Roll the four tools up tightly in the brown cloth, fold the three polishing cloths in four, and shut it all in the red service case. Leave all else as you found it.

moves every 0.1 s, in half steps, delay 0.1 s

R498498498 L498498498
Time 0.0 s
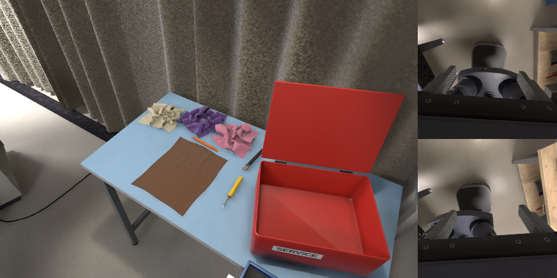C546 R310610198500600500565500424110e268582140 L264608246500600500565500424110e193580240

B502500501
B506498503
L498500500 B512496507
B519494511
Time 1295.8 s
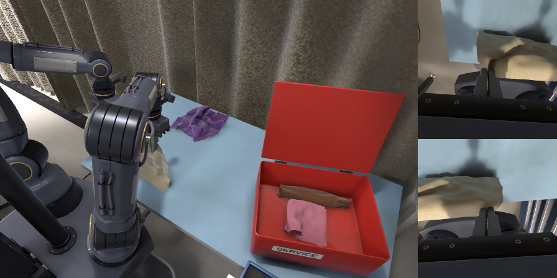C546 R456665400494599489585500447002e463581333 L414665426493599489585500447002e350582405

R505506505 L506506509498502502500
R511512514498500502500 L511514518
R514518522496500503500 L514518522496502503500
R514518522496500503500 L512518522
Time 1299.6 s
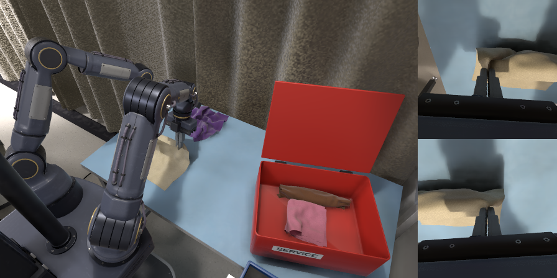C546 R472693427488598482584500446002e466594372 L431693454488598482584500446002e383594426

R481506475507502495500 L484504476505504495500
R483506474506502497500 L484504476505504495500
R484506476506502497500 L484506478505502495500
R484508476506502497500 L484508480506502497500
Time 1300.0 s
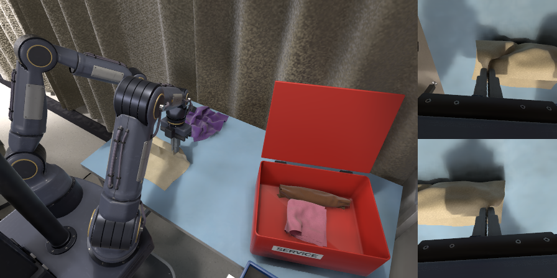C546 R469695422491599486583500444002e463590367 L428694449491599486583499444002e379591423

R484508476505502495500 L486508480506502497500
R484510478505502495500 L486510480506502497500
R486512478 L487510482504502497500
R486512480504500497500 L487512484504502497500
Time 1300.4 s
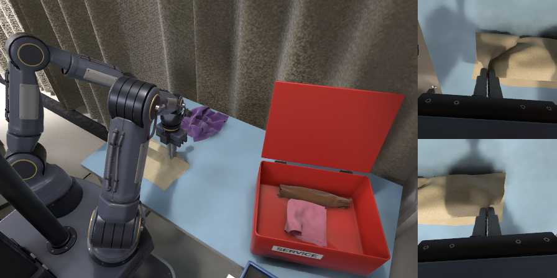C546 R466697418493599490582500443002e462588363 L425697446493599490582500443002e376589420

R487512482504502497500 L489512484504502497500
R484512480504502497500 L487514482504502497500
R486514478504502497500 L487512482504502497500
R486514480504502497500 L487512482504502497500
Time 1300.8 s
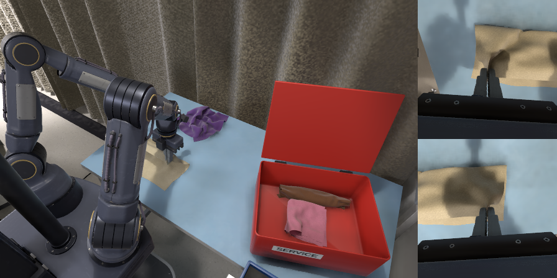C546 R463700414495600492582500442002e461587361 L423700443495600492581500442002e375588419

R487512482504502497500 L489512484504502497500
R487510484504502497500 L489512486504502497500
R489508486 L492510487504502497500
R494506489502500500500 L492506491
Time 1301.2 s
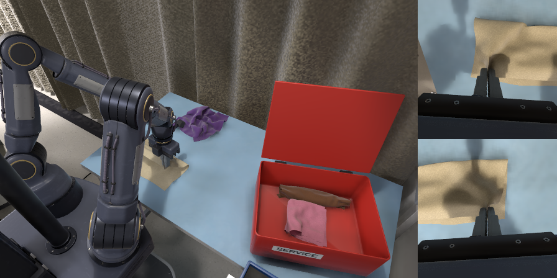C546 R461702411497600495581500441002e460586360 L421702440496600494581499441002e374588418

R497504492502500500500 L495502495
L497502496
hold
hold
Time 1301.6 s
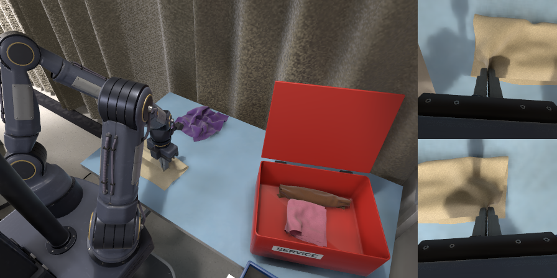C546 R460703410497600496581500441002e459586360 L420703439497600495580499441002e374587418

hold
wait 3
R497502496 L497500496502500500500
R495504493502500500500 L497504494
R492510489502502498500 L494508491502502500500
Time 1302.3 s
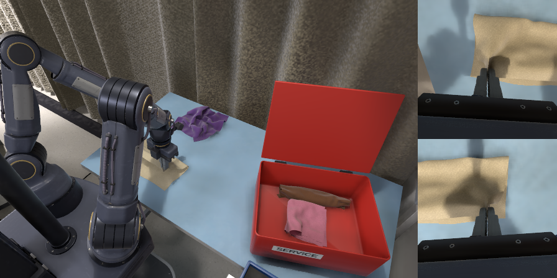C546 R460704409497600496581500441002e459586360 L420703438497600496580500441002e374587417

R492512487504502497500 L492512489502502498500
R491516485 L492516487504502497500
R489516484504502497500 L492518487504502497500
R489518482 L491518485
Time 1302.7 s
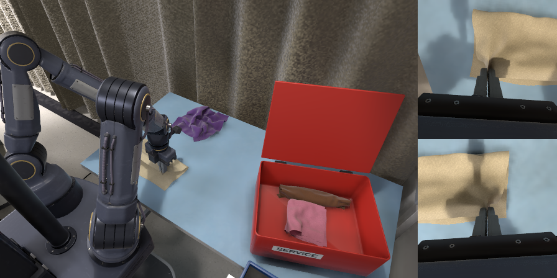C546 R458706407498600497580500440002e458586360 L419706437498600497580500440002e374587417

R489516484504502497500 L491516485504502497500
R491516483 L491516485
R491516483502502500500 L492516487504502499500
R491516485502502500500 L492516487502502500500
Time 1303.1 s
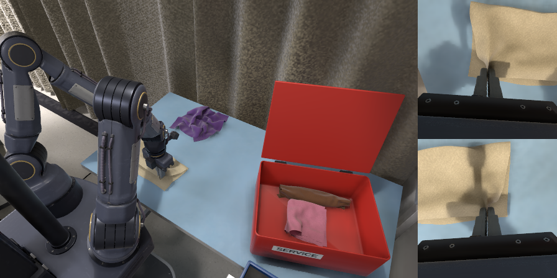C546 R456710404500600499579500439002e456586361 L417710434500600499579500439002e376588417

R490514488502502498500 L494514489
R490512490 L494512487
R492512491 L496512489
R493512493 L498510490
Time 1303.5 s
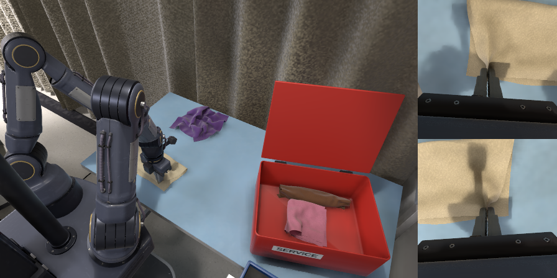C546 R455713402501600500579499438002e455586363 L416713432500600500579500438002e378588417

R493510497 L501510492
R492508501 L501508494
R494506501 L503508493
R494504503 L503506495
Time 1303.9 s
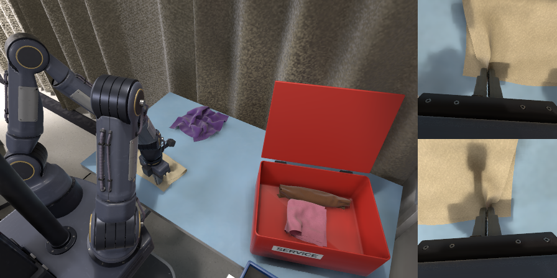C546 R453716402501600500579499438002e454587365 L417715431500600500579500438002e380589417

R496504501
R498502500 L502500498
hold
hold
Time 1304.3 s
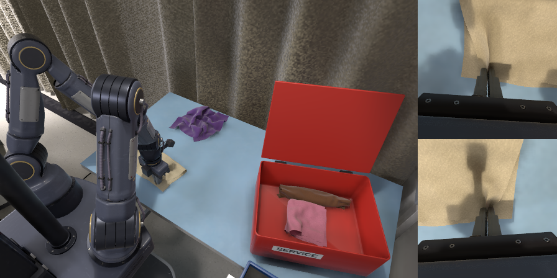C546 R453716402501600500579500438002e453588366 L417716430500600500579500438002e381589417

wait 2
L498500498
hold
R500500498
L500502498
hold
R500500498500500500510 L498500500502502500510
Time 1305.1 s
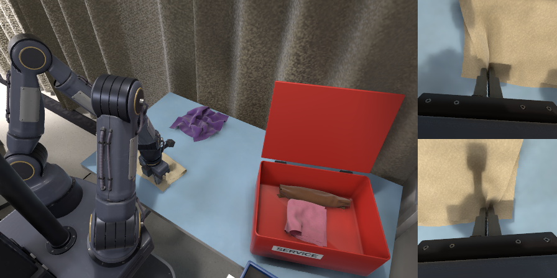C546 R453716402501600500579500438002e454588366 L417717430500600500579500438002e382589417

R501500496500500500505 L496498501502502500505
R503498493500500500508 L494498501500500500508
R505498493 L492498503
R507500493500500500511 L493500505500500500503
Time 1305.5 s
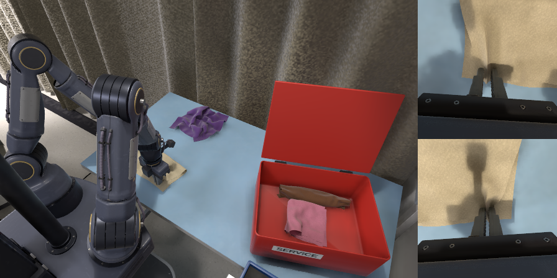C546 R453716401500600500579500438005e454588366 L416716431500600500579500438012e381589417

R507502495 L492498503
R505500493500500500512 L492498503500500500505
R505500493 L492498503
R505500493500500500505 L492500503500500500506
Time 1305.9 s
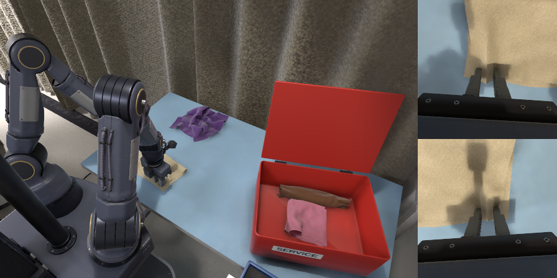C546 R455716400500600500579500438021e455588365 L415716432500600500578500438020e380589417

R507500493 L492500503
R507500493500500500506 L493500505500500500505
R507502493 L493500505
R505500493 L492502503
